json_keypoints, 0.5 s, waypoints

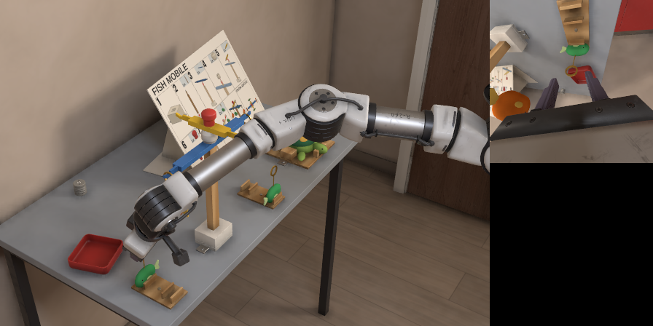R 882 300 139, 43 -36 -83, 18 93 -32, 52. Base. Camera 284 1144 1040, 33 -75 -57, -92 -40 0
{"arm": {"points": [831.0, 343.5, 238.1, 875.8, 266.3, 150.2, 888.4, 333.0, 127.2]}, "base": [0.0, 0.0, 0.000]}

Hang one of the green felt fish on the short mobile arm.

{"arm": {"points": [851.2, 325.2, 199.2, 895.8, 249.2, 110.3, 908.4, 316.2, 88.1]}}
